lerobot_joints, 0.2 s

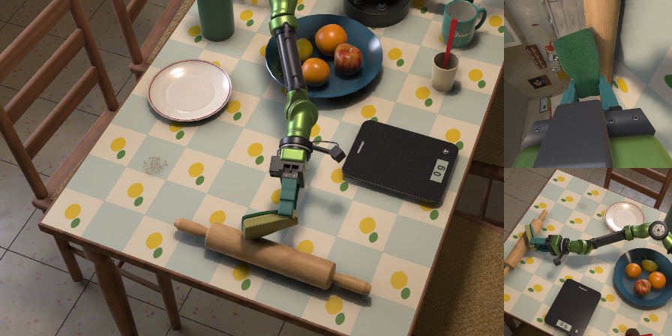R joints 30 79 60 71 11 -23 30, 735 53 835, 93 23 -29, -28 -7 -96, 40. Camera 1575 419 2180, -54 -28 -79, -40 91 -5
{"j1.pos": 30.0, "j2.pos": 78.5, "j3.pos": 59.7, "j4.pos": 71.2, "j5.pos": 10.8, "j6.pos": -22.8, "j7.pos": 29.6, "grip.pos": 42}

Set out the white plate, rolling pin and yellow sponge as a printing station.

{"j1.pos": 33.2, "j2.pos": 77.6, "j3.pos": 60.8, "j4.pos": 78.1, "j5.pos": 11.0, "j6.pos": -27.0, "j7.pos": 30.9, "grip.pos": 40}
